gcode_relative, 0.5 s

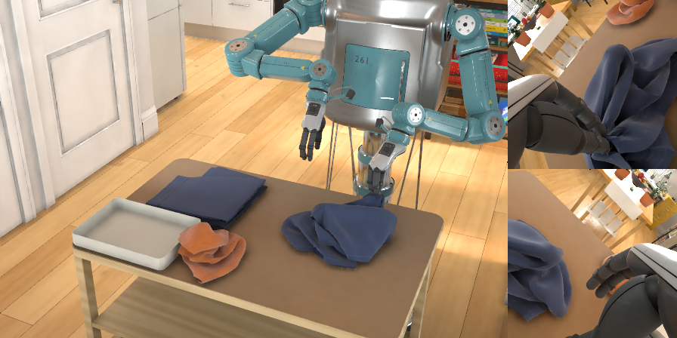R 436 -79 1003, 0 0 -100, 100 0 0, 60, tips 15 9 124, 21 84 125, 4 84 126. L 439 117 927, 1 0 -100, -97 24 -1, 0, tips 15 -43 126, 22 -58 126, 4 -55 126. Base. Camera 2005 471 1829, -80 -37 -47, -42 91 0

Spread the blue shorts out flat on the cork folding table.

T2 G91 G1 X-1.3 Y12.0 Z5.9 A0.1 B0.0 C-0.4 S0.0
